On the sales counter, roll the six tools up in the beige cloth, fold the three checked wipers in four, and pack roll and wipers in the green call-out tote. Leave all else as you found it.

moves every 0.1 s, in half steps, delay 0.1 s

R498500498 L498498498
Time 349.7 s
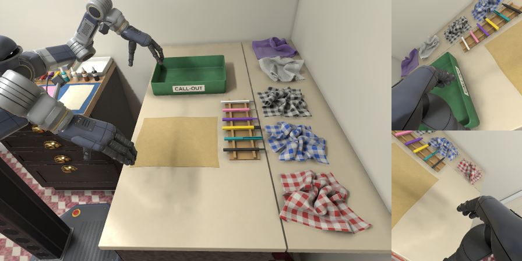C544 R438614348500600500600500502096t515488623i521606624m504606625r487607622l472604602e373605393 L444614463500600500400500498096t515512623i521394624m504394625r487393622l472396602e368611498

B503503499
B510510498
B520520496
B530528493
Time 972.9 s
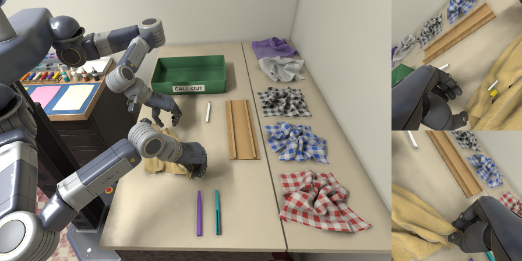C544 R487653364500600500587500549000t515541625i522552626m505547626r487547622l472549610e409615297 L464649413499600505402500481030t515476624i521431625m504431625r488430622l472428609e451593482

L496516498
L496516498
L498514498
L496514500
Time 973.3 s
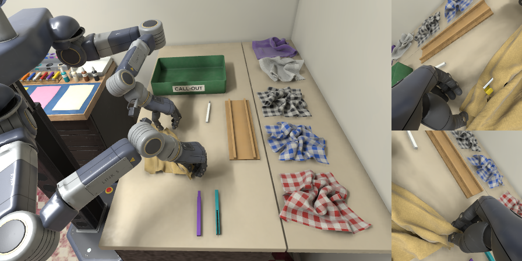C544 R487653365500600500587500549000t515541625i522552626m505547626r487547622l472549610e409614297 L464653412499600505402500481030t515476624i521431625m504431625r488430622l472428609e451595481

L496512500
L496510500
L498508500
L498506500
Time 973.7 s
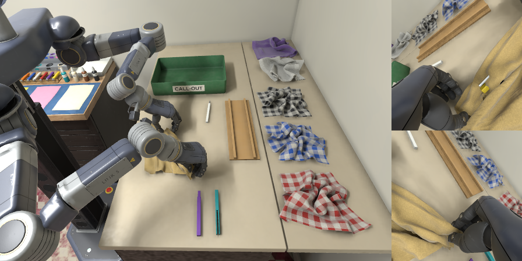C544 R487653365500600500587500549000t515541625i522552626m505547626r487547622l472549610e409614297 L463656412499600505402500481030t515476624i521431625m504431625r488430622l472428609e452596481

hold
hold
hold
hold
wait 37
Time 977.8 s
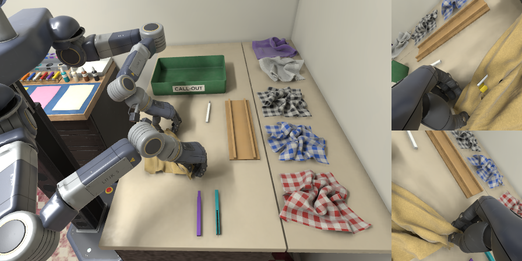C544 R487653365500600500587500549000t515541625i522552626m505547626r487547622l472549610e409614297 L463656412499600505402500481030t515476624i521431625m504431625r488430622l472428609e452597480

hold
hold
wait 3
Lt500496500i500504500m500504500r500506500l500505500
hold
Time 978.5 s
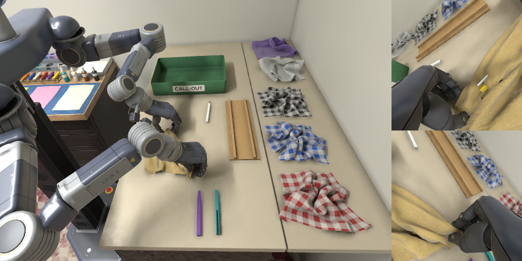C544 R487653365500600500587500549000t515541625i522552626m505547626r487547622l472549610e409614297 L463656412499600505402500481030t515476624i521431625m504431625r488430622l472428609e452597480

Li500504500r500506500l500505500
R498500502 Lt500497500i500505500m500504500r500506500l500505500
Lt500497500r500506500l500505500
Lt500497500i500505500m500504500r500506500l500505500
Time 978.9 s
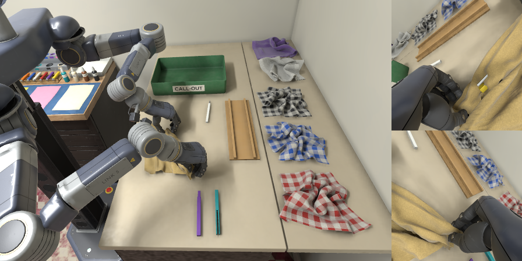C544 R487653365500600500587500549000t515541625i522552626m505547626r487547622l472549610e409614297 L463656412499600505402500481020t515471624i521436625m504436625r488438622l472435609e452597480

Lt500497500i500505500m500504500r500506500l500505500
Lt500496500i500505500r500506500l500505500
Li500505500m500504500r500506500l500505500
Lt500496500i500505500m499504500r500506499l500506500
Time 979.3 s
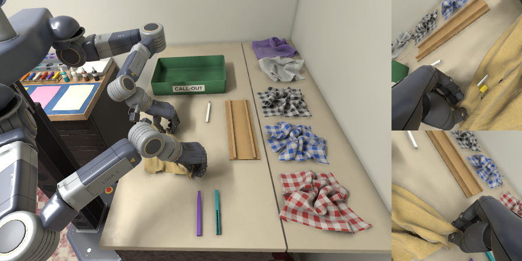C544 R487653365500600500587500549000t515541625i522552626m505547626r487547622l472549610e409614297 L463656412499600505402500481011t515468624i521442625m505441625r488445622l472441609e452597480

Lt500496500i500505500r500506499l500506500
Lt500496500i500506499m500504500r500505500l501506500
Lt500496500i500506499m500504500l501505500
Lt500496500i500505499m500504500
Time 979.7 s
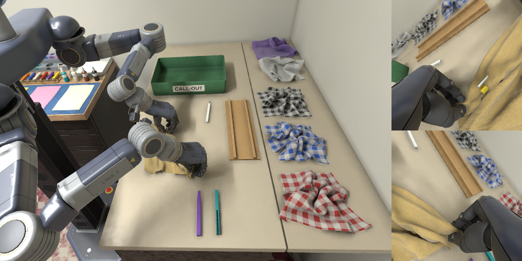C544 R487653365500600500587500549000t515541625i522552626m505547626r487547622l472549610e409614297 L463656412499600505402500481003t515464624i521448625m504445625r488452622l472448609e452597480

Lt500495500i500505499m500505500
Lt500493500m500505500
Lt500497500m500506500
Lt500491497i499505498m500503498
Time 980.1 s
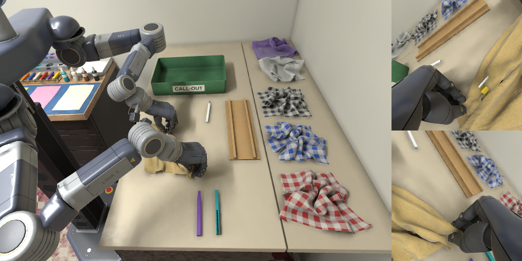C544 R487653365500600500587500549000t515541625i522552626m505547626r487547622l472549610e409614297 L463656412499600505402500481000t515464626i522448626m504448626r488453622l473451609e452597480

Lt502475490i498513495m501507496
Lt504462482i497520491m501510494
Lt505457477i496524488m502512494
hold
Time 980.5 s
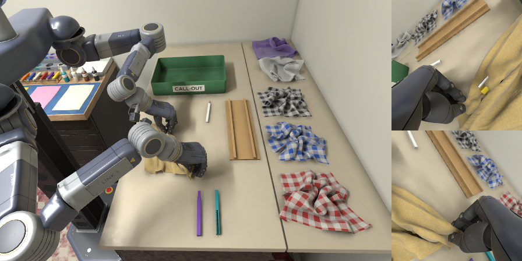C544 R487653365500600500587500549000t515541625i522552626m505547626r487547622l472549610e409614297 L463656412499600505402500481000t515461625i522448626m503451625r488453622l473451609e452597480

R496500502
R496502504
hold
R498502502
